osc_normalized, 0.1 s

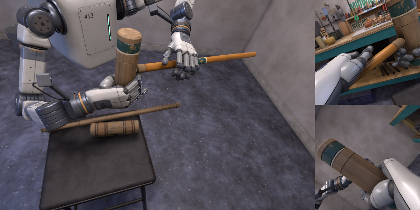R 396 -98 966, -26 95 15, 96 25 9, 4, tips 17 37 120, 20 63 123, 4 48 123, -13 56 121, -28 90 109. L 457 1 936, 15 -49 -86, -78 48 -41, 0, tips 64 -96 80, 23 -81 105, 5 -84 111, -13 -78 105, -32 -68 91. Camera 671 -355 1245, -38 56 -73, 75 66 12

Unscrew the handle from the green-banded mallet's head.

[0.000, 0.000, 0.000, 0.000, 0.000, 0.000, 1.00, 0.000, 0.000, 0.000, 0.000, 0.000, 0.000, 0.000, 0.000, 0.000, 0.000, 0.000, 0.000, 0.000, 0.000, 0.000, 0.012, -0.008, 0.008, -0.042, -0.101, 0.012, 1.00, 0.000, 0.000, 0.000, 0.000, 0.000, 0.000, 0.000, 0.000, 0.000, 0.000, 0.000, 0.000, 0.000, 0.000, 0.000]
